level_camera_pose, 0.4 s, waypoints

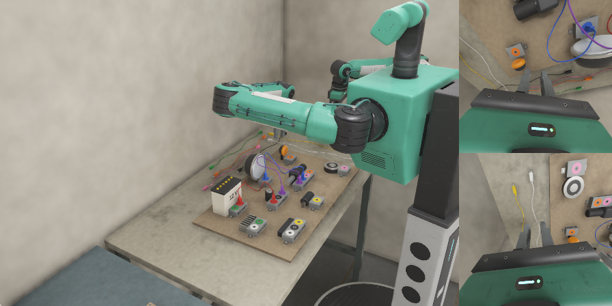R 441 682 1635, -2 100 1, -51 0 -86, 22. L 174 722 1541, -6 99 12, -90 0 -43, 22. Base. Camera 1740, -3 46 89, 100 6 0
R610670659498600501449500414022 L543680635494599512410500457022 B500500500

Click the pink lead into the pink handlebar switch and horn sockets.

R601667648516598487438500422022 L518680629504597478402500482022
